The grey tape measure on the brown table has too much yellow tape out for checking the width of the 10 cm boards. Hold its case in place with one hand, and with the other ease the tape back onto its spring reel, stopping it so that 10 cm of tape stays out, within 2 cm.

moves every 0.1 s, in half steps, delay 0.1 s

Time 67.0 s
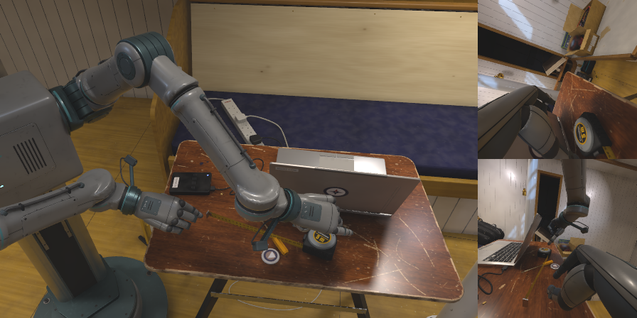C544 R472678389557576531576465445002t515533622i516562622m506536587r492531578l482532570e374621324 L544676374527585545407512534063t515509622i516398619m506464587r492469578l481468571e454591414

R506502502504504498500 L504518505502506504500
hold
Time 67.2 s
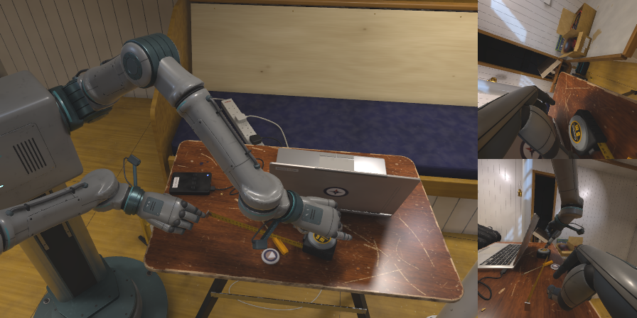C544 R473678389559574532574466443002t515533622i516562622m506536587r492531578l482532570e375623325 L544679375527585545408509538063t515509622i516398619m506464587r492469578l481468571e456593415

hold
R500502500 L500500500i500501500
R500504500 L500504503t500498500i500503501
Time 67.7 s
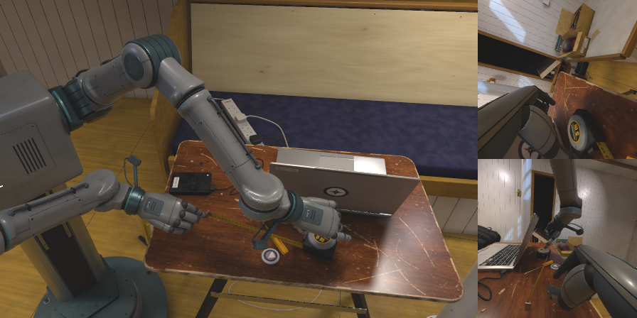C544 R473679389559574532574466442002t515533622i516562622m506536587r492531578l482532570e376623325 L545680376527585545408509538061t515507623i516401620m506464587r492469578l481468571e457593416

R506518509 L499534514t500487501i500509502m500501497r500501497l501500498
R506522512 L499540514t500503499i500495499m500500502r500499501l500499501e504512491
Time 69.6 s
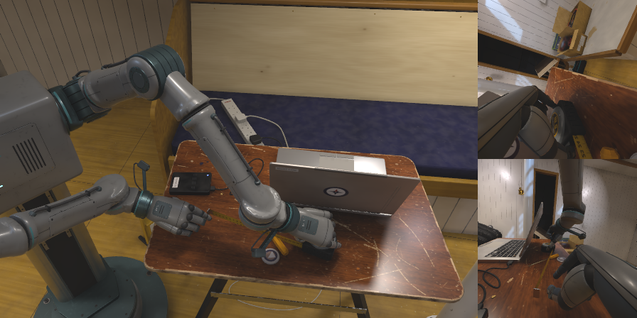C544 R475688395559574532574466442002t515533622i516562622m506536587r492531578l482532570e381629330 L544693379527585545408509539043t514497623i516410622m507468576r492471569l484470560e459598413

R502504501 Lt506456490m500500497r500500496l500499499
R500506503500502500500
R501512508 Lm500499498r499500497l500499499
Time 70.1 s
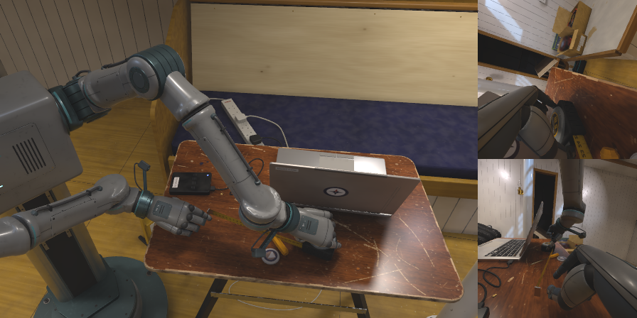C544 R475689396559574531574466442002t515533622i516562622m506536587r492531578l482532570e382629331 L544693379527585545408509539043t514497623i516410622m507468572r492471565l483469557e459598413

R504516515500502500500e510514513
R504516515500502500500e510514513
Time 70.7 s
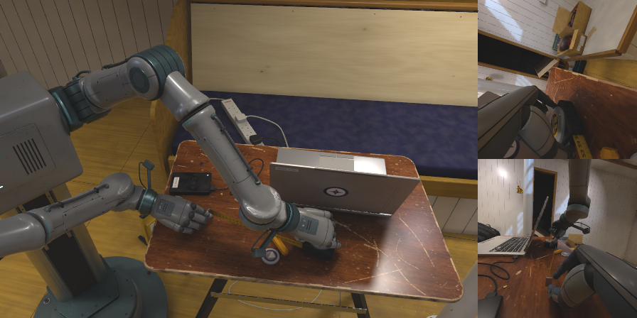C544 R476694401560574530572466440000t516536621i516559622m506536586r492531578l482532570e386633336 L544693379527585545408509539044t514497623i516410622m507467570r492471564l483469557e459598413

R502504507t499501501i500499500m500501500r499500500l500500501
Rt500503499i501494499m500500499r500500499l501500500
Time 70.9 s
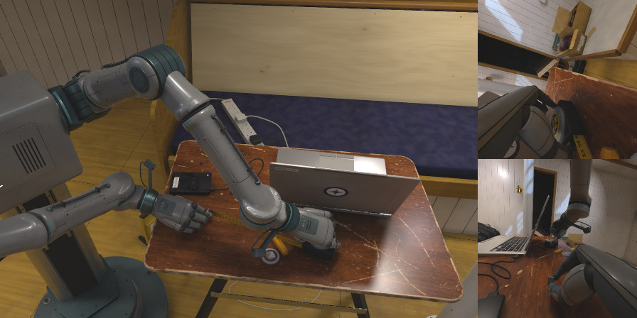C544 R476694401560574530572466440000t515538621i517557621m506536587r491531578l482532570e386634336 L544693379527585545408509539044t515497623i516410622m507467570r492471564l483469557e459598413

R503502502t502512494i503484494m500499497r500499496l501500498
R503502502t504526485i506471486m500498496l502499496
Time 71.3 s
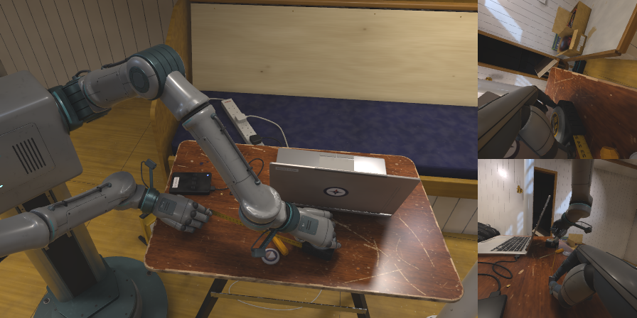C544 R477694402560574530572466440000t516541620i518553620m506536584r491531575l482531568e386634337 L544693379527585545408509539044t514497623i516410622m507467570r492471564l483469557e459598413

R502500501t504530483i506468482m501498496r500499496l501500496
Rt505532481i507466480m501499496r500499496l501499496
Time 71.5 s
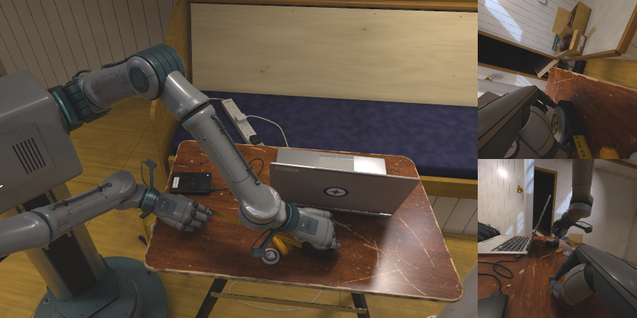C544 R477694402560574530572466440000t516541620i517553620m506534581r492530572l483531563e386634337 L544693379527585545408509539044t514497623i516410622m507467570r492471564l483469557e459598413

Rm501499496r500499496l501500496 Lt508455489
Ri507466479m500499496r500499496l501500496
Rm500499496r500499496
Rm500499496r500500496l500500498
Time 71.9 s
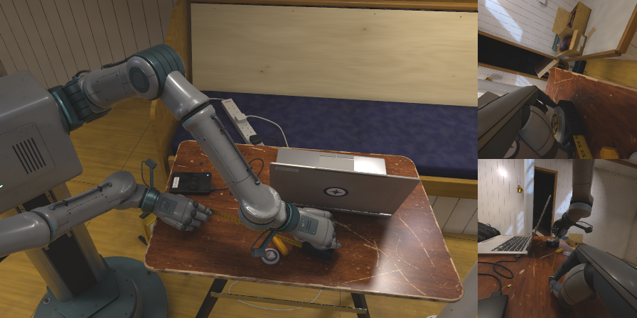C544 R477694402560574530572466440000t516542620i517553620m507534578r492529569l484531559e386634337 L544693379527585544408509539044t515497623i517410622m507467570r492471564l483469557e459598413

Rm500499496r500500496l500500498
Rm500499496
Rm500499496r500500497 L502506507500506500500
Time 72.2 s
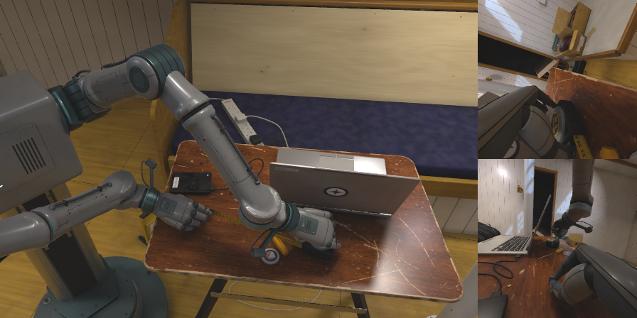C544 R477694402560574530572466440000t516542620i517553620m507533575r492528566l483531557e386634337 L544693379527585545408509539044t515497623i517410622m507467570r492471564l483469557e459598413

Rm500499496 L503506510500514500500
L504508511499516502500
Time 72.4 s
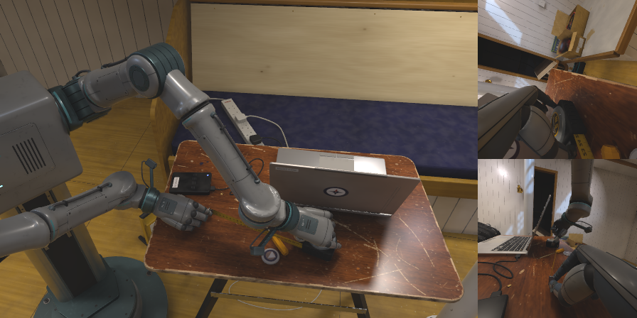C544 R477694402560574530572466440000t516542620i517553620m507532572r492528565l483531556e386634337 L544692379530585543411509544044t517497623i516409622m507467570r492471564l483469557e459597414

L506508512500518500500
L506508512500518500500
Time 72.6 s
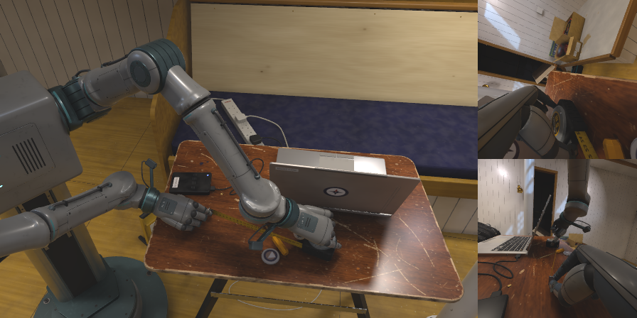C544 R477694402560574530572466440000t516542620i517553620m507532570r492528565l483531556e386634337 L544692380531586542413508548044t519497623i516409622m507467570r492471564l483469557e459596415

L506508509498514499500
hold
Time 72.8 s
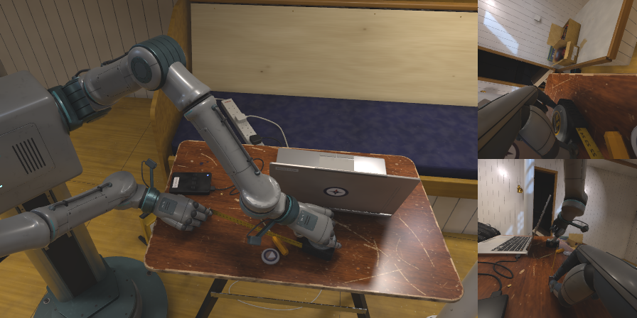C544 R477694402560574530572466440000t516542620i517553620m507532570r492528565l483531556e386634337 L545692380533586540416508553044t520497623i516409622m507467570r492471564l483469557e459595417

R503500500 L504508505500502497500t501456490i502543496
R504500498 L503508502500494497500
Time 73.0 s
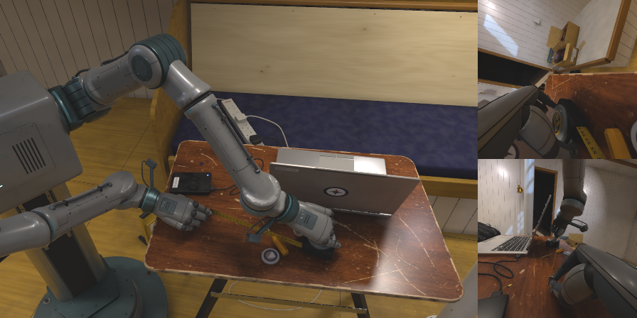C544 R477695402560574530572466440000t516542620i517553620m507532570r492528565l483531556e387634337 L545692381533586539416508554044t520497623i515409622m507467570r492471564l483469557e459595418

R504498498 L503508500500488497500
hold
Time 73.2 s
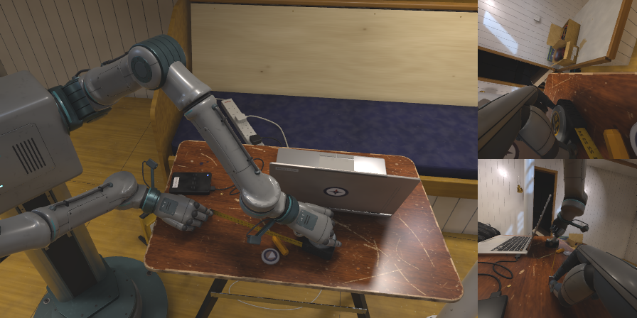C544 R477695402560574530572466440000t516542620i517553620m507532570r492528565l483531556e387634337 L544693381531586541414507550044t516496623i513409621m507467570r492471564l483469557e459596417

hold
hold
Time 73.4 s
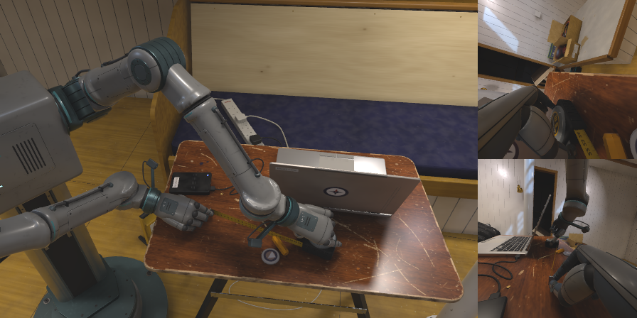C544 R477694402560574530572466440000t516542620i517553620m507532570r492528565l483531556e387634337 L545693380531585541414507550044t516496623i512409621m507467570r492471564l483469557e459596416

R507500498 L503506500498498499500
R516500492 Lt504456489i506543496
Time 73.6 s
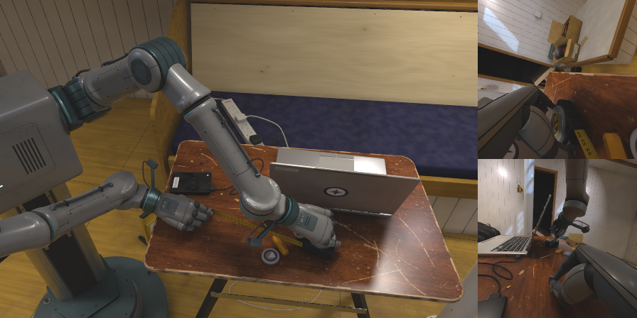C544 R478694402560574530573466440000t516542620i517553620m507532570r492528565l483531556e387634337 L545693381531586541414507550044t516496623i512409621m507467570r492471564l483469557e459596416

R531500486 L502506501500498497500
R543500480
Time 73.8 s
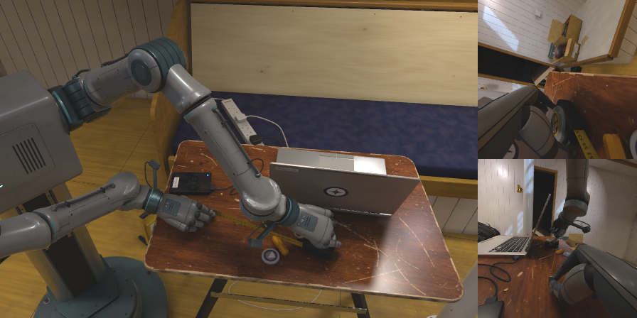C544 R481694401560574530573466440000t516542620i517553620m507532570r492528565l483531556e387635337 L544693381531585542413508549043t516496623i514409622m507467570r492471564l483469557e459596416

R548500476 L503506500t503457490
R548500476 L503506500498500499500
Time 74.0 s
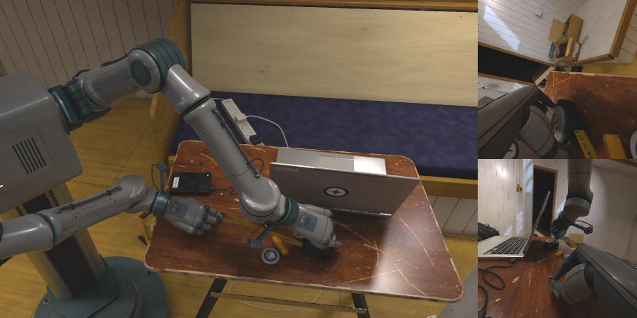C544 R485694399560574530573466440000t516542620i517553620m507532570r492528565l483531556e387635338 L544693381531585542413508549044t516496623i514409622m507467570r492471564l483469557e459596416

R548500476
R549500474
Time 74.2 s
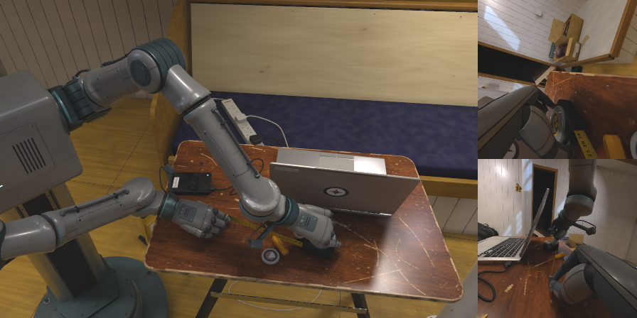C544 R490694396560574530573466440000t516542620i517553620m507532570r492528565l483531556e387636338 L545693380531585542413508548044t515496623i514409622m507467570r492471564l483469557e459596416

R549500474e508516513
R548500476e506520512
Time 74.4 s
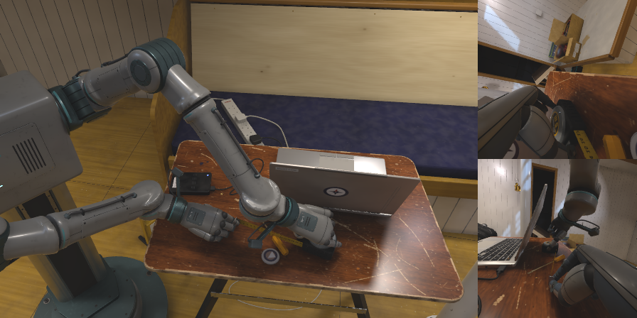C544 R495694394560574530573466440000t516542620i517553620m507532570r492528565l483531556e388637340 L545693380531585542413508548044t515496623i514409622m507467570r492471564l483469557e459596416

R549500474
R548500476
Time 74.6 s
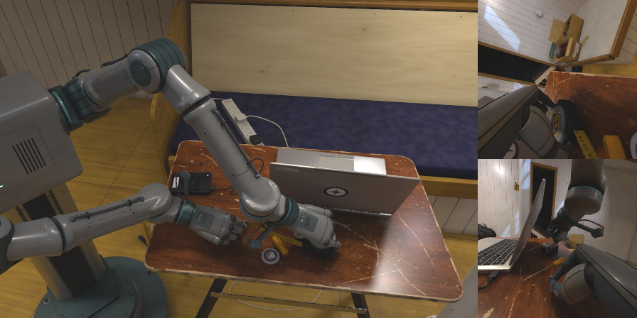C544 R502694390560574531573466440000t516542620i517553620m507532570r492528565l483531556e389640342 L545693380531585542413508548044t515496623i514409622m507467570r492471564l483469557e459596416

R541500478 L503506500498498499500
R533500482 L501506498498494499500
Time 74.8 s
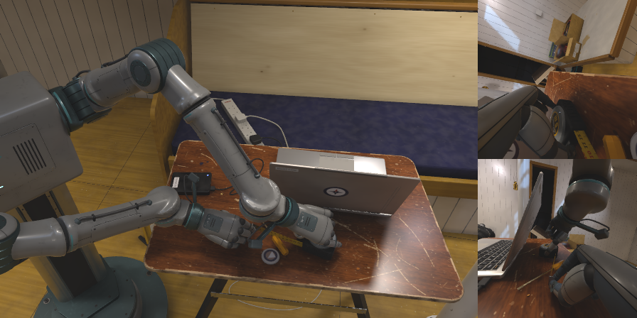C544 R505694389560574530573466440000t516542620i517553620m507532570r492528565l483531556e390641343 L545693380531585542413508548044t515496623i514409622m507467570r492471564l483469557e459596416

R521500488 L500506497500492500500
R513500492 L501504496500490500500
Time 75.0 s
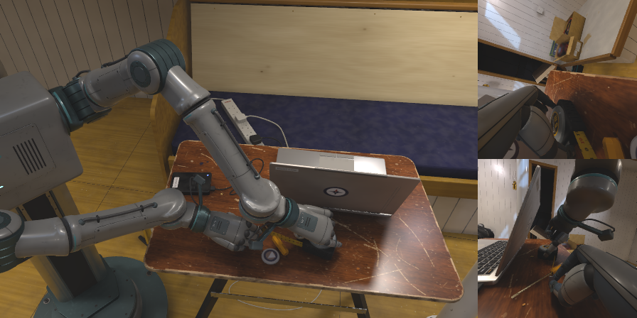C544 R509694387560574530573466440000t516542620i517553620m507532570r492528565l483531556e391642346 L544693380530586543411508545043t514496623i514409622m507467570r492471564l483469557e459597415

L500504493500484500500
L499506492500480500500
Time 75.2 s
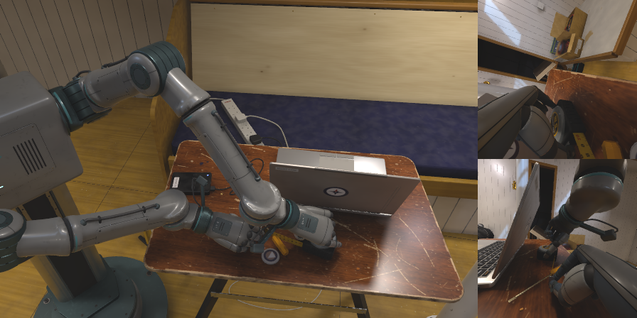C544 R510694387560574530573466440000t516542620i517553620m507532570r492528565l483531556e391642346 L544693380528586544410508542043t514496623i514409622m507467570r492471564l483469557e459597415

L499504492500482500500
L499504492500484500500
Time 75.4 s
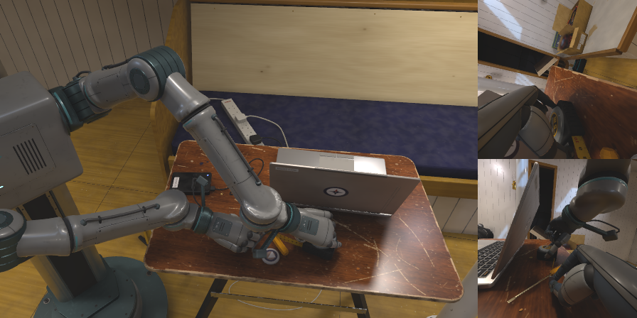C544 R510694386560574530572466440000t516542620i517553620m507532570r492528565l483531556e391642346 L544693379525585546407509535043t511496623i515409622m507467570r492471564l483469557e459599413

L498504493
R502502504 L496504495499494502500t511456490
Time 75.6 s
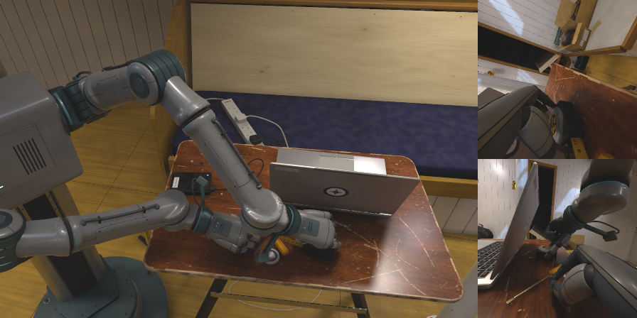C544 R509694386560574530572466440000t516542620i517553620m507532570r492528565l483531556e391642346 L544693379524585547406509531043t509496623i515409622m507467570r492471564l483469557e459600411

R502502504t504530481r500501498
Lt513456490
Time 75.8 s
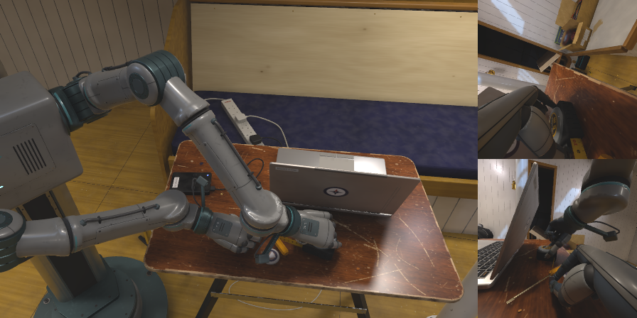C544 R510694386560574530572466440000t516542620i517553620m507532570r492528565l483531556e391642346 L544693379524585546405510531043t508496623i515409622m507467570r492471564l483469557e458600411

R503502502
R506502502 L498502496500498503500t514456490
hold
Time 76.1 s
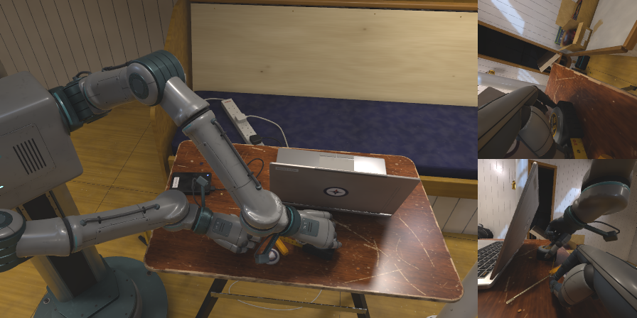C544 R510694386560574530572466440000t515542620i517553620m507532570r492529564l483531556e391642346 L544693379524585546406510531043t509496623i515409622m507467570r492471564l483469557e458600411

R506500502 L497504498500498503500
Lt514456489
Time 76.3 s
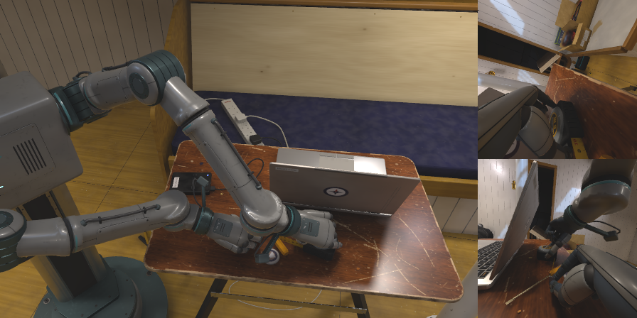C544 R510694386560574530572466440000t515542620i517553620m507532570r492529564l483531556e391642346 L544693379525585546406510532043t510496623i516409622m507467570r492471564l483469557e458600411

hold
hold
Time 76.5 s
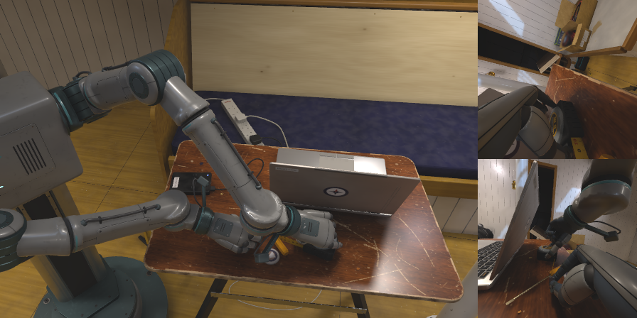C544 R510694386560574530573466440000t515541620i517553620m507532570r492529564l483531556e391642346 L545693379525585546406510533043t510496623i516409622m507467570r492471564l483469557e458600411

R503502500t502517492i503482492r500500499 Lt508477498i500522501r500500499
Rt500499500i500499500r500500501 Lt499500500i500501500r500501500
R503500500t500498500i499502500r499500500 Lt500502500i500498500r499500500
R502500497t500496500i499503501r500500499 Lt500504500i500497500r500500499
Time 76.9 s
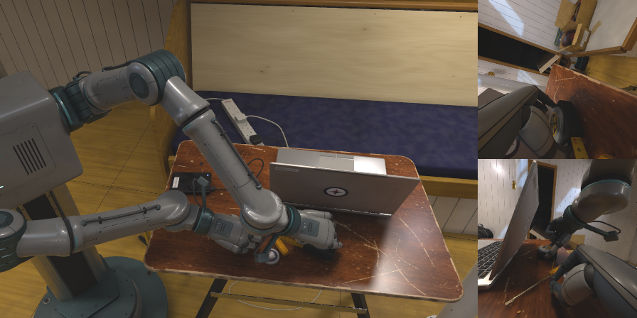C544 R510694386560574530573466440000t515540620i518553620m507532570r492529564l483531556e391642346 L544693379525585546406510532044t510496623i515407621m507467570r493472564l483469557e458600411

R501502496t500490500i498511502m500501504r500500503l500500502 Lt502513499i501493498m500500504r500500503l500500502
R499502494t500488501i498512502m500502509l500500505 L500500500t504512499i501491497m500498509r500501505l500500508
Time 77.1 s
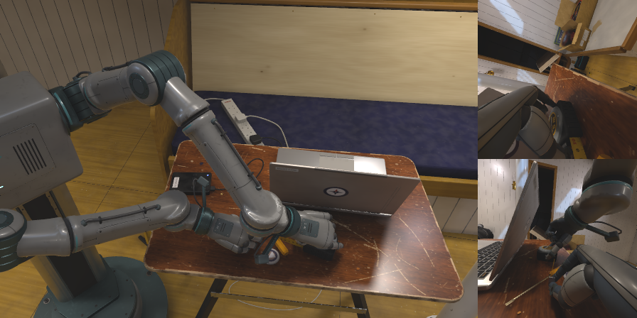C544 R510694386560574530572466440000t515537620i517556621m507532570r492529564l483530556e391642346 L544693378523585546405509531049t510500623i515404621m507467570r492472564l483469557e458600411

R498498493i499508501m500502509r499501509l500501510 L500492500t504507499i501492497m500498509r499498508l500500506
R493494490t500496501i500505500m500502506l500501507 L498482499i500498499m500497509r499499506l500499509
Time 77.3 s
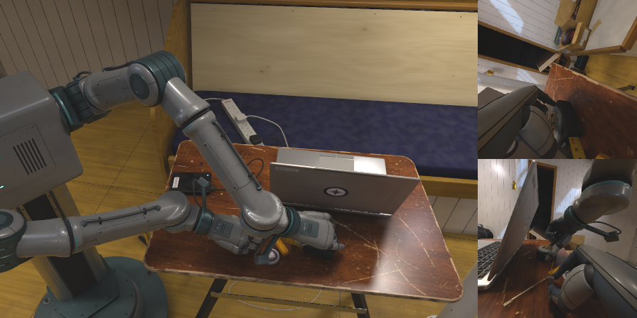C544 R510694385560574530572466440003t515531621i516563622m507533574r492529567l483530558e391642346 L544694378523585547405509531060t512507622i516399619m507467574r493472567l483469559e458600411

R484486485m500502505 L495468496t502499500i500502501m500498507r499499504
R474478478t500498501i500505501r500501503l500501502 L491456496m500499506r500499503l500499505
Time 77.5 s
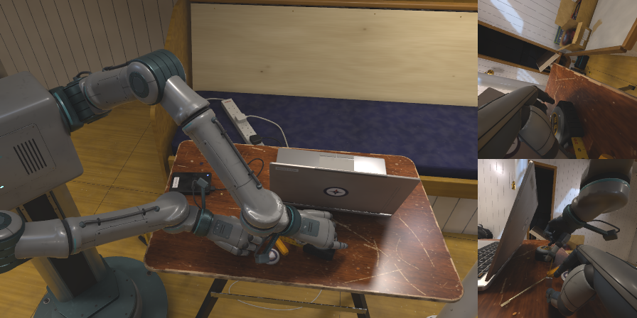C544 R510694384560574530572466440009t515526621i515566623m507534580r492530573l483531564e390642345 L544692378523585547405509531064t514509622i516396618m507465580r492471572l482469564e458599411

R464468478m500501503r500501503l500501502 L484440495m500499504r500499502
R458462483t500496500i499504500m499501503r500501503l500501502e474468455 L477432498r500499502l500499502e473454512
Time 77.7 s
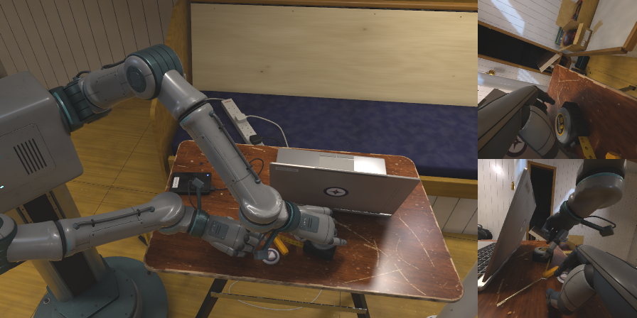C544 R507691382560574530572466440011t515526622i516569623m507535582r492530575l482531565e389639341 L543687378523585546405509531062t515508622i516398619m507464584r492470575l482469567e457597413

R454456488m499501504l500501505 L470432500r500499502l500499502
R453458490 L466434502l500499502
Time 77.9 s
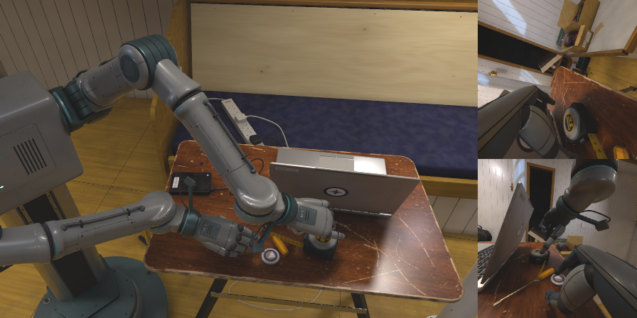C544 R502687380560574530572466440015t515524622i515571623m507536584r492531577l482532567e386636336 L541680377523585546405509531062t515508622i516398619m507464586r492470577l482468568e454591414

R458462493i500501500 L465442504
R462468497 L468452503
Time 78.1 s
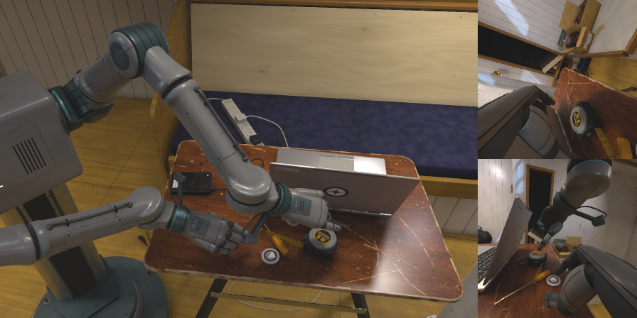C544 R496682379560574530572465440018t515522622i515572623m506537587r492531578l482532570e381629330 L536671378523585546405509531062t515508622i516398619m507464586r492469578l482468570e449584418

R474476498 L476468505
R486486499 L485482504
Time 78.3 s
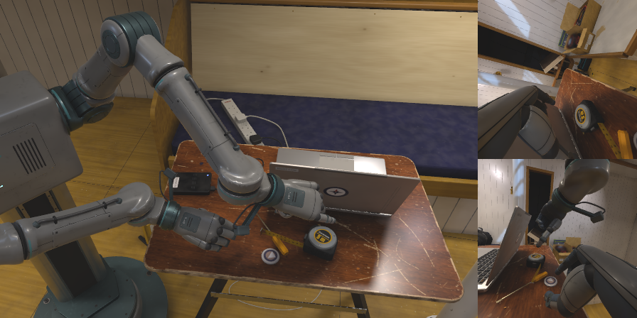C544 R493679379560574530572465440018t515522622i515573623m506537587r492531578l482532570e380628329 L533667378524585546405509531062t515508622i516398619m507464586r492469578l482468570e448582419

R494494501
hold
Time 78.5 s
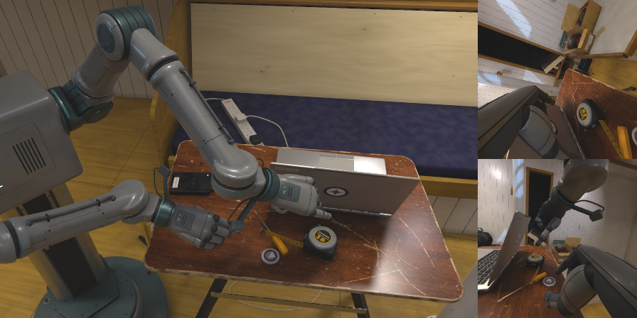C544 R491677378560574530572465440018t515522622i515573623m506537587r492531578l482532570e379626328 L531665378523585546405509531062t515508622i516398619m507464586r492469578l482468570e446581420

hold
hold
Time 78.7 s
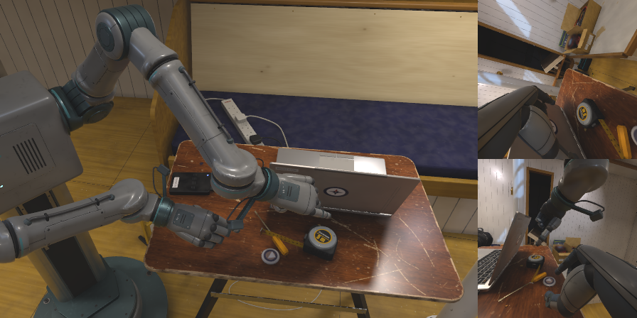C544 R491677378560574530572466440018t515522622i515573623m506537587r492531578l482532570e379626328 L531665378523585547405509531062t515508622i516398619m507464586r492469578l482468570e446581420

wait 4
L500498500
hold
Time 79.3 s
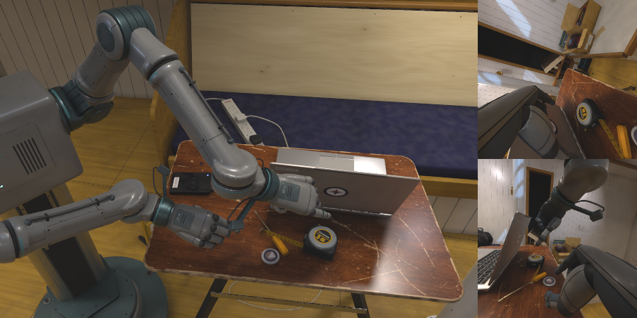C544 R491677379560574530572466440018t515522622i515573623m506537587r492531578l482532570e379626328 L531665378523585547405509531062t515508622i516398619m507464586r492469578l482468570e446581420

hold
hold
